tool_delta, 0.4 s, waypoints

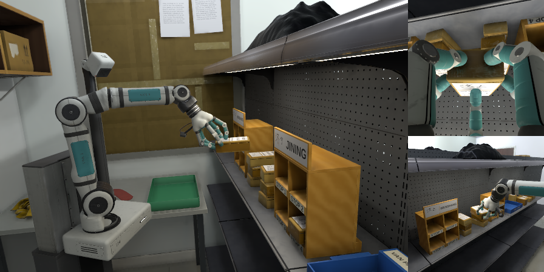R 47 264 1116, 59 81 -5, 70 -48 53, 58, tips 0 -32 144, 30 -11 143, 28 34 147, -20 27 144, -40 -17 147. Base. Camera 479, -1 21 98, 100 6 0

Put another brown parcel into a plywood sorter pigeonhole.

R648549482497507485485t500500500i496503499m490488495r503496499l514509496 B500500500
